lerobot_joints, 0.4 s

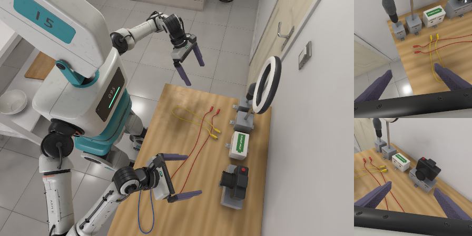R joints 51 61 -35 130 66 -73 21, 505 -187 1073, 66 38 -65, 57 -82 10, 128. L joints 43 68 -14 135 81 -102 36, 410 292 1058, 45 -12 -88, -26 -97 0, 128. Torso joints 370. Base. Camera 514 -341 1827, -14 43 -89, 96 27 -2
{"right_j1.pos": 51.3, "right_j2.pos": 61.5, "right_j3.pos": -34.6, "right_j4.pos": 130.5, "right_j5.pos": 65.5, "right_j6.pos": -72.6, "right_j7.pos": 20.6, "right_grip.pos": 100, "left_j1.pos": 43.0, "left_j2.pos": 67.8, "left_j3.pos": -14.1, "left_j4.pos": 134.5, "left_j5.pos": 81.1, "left_j6.pos": -101.5, "left_j7.pos": 35.9, "left_grip.pos": 100, "t1.pos": 369.7, "forward.pos": 0.0, "left.pos": 0.0, "turn_left.pos": 0.0}

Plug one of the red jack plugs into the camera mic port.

{"right_j1.pos": 52.0, "right_j2.pos": 60.7, "right_j3.pos": -30.3, "right_j4.pos": 131.4, "right_j5.pos": 71.0, "right_j6.pos": -89.9, "right_j7.pos": 31.2, "right_grip.pos": 100, "left_j1.pos": 43.0, "left_j2.pos": 67.8, "left_j3.pos": -14.1, "left_j4.pos": 134.5, "left_j5.pos": 81.1, "left_j6.pos": -101.5, "left_j7.pos": 35.9, "left_grip.pos": 100, "t1.pos": 370.3, "forward.pos": -0.2, "left.pos": 0.0, "turn_left.pos": 0.0}
